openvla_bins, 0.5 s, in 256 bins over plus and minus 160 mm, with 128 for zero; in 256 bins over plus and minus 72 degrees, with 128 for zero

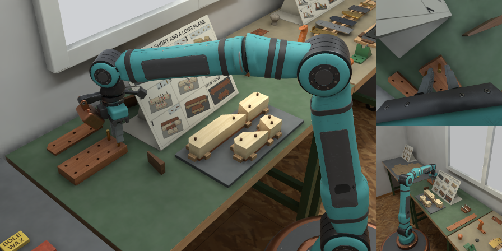R -210 28 1329, 1 80 60, 48 52 -71, 28. Base. Camera 1730, -1 -80 -60

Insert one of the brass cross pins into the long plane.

128 125 125 128 128 129 0 128 128 128
